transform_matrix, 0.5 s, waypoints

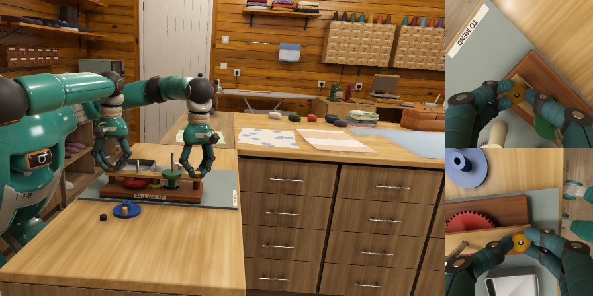R 400 45 966, -1 -1 -100, -96 -29 1, 11, tips 0 -15 144, 12 14 145, -12 14 146. L 631 128 965, 0 0 -100, -49 -87 0, 11, tips 0 15 144, 12 -14 146, -12 -14 145. Base. Camera 998 -664 1298, -33 90 -28, 93 36 6
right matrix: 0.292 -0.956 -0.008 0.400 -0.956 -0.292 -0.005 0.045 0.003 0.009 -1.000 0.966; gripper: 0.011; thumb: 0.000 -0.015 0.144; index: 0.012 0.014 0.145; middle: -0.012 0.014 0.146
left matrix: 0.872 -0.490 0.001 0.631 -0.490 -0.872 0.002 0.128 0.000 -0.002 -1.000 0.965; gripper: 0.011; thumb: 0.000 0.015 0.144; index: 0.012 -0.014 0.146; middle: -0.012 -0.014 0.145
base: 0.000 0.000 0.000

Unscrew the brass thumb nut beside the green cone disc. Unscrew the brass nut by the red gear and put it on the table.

right matrix: 0.985 -0.175 -0.002 0.398 -0.175 -0.985 -0.003 0.046 -0.001 0.003 -1.000 0.967; gripper: 0.000; thumb: 0.000 0.019 0.122; index: 0.012 -0.012 0.132; middle: -0.012 -0.015 0.131
left matrix: 0.833 0.553 -0.001 0.633 0.553 -0.833 0.002 0.129 0.001 -0.002 -1.000 0.966; gripper: 0.000; thumb: 0.000 -0.019 0.122; index: 0.012 0.013 0.131; middle: -0.012 0.013 0.132
